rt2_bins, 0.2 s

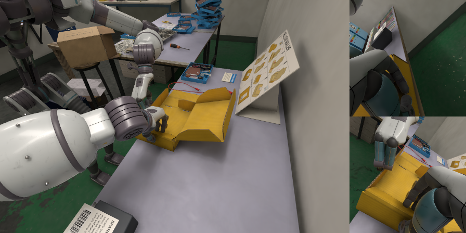R 647 -80 62, -1 7 -100, 5 100 7, 30, tips 21 34 154, 30 83 154, 6 87 154. L 547 42 42, 25 -2 -97, -8 100 -4, 0, tips 24 -45 133, 27 -71 135, 8 -54 93. Base. Camera 878 -413 533, -29 66 -70, 93 36 -5

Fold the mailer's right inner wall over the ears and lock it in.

0 127 126 122 119 129 128 222 129 129 127 128 128 128 128 128 128 128 128 128 128 128 128 255 128 128 128 128 128 129 128 128 128 128 128 128
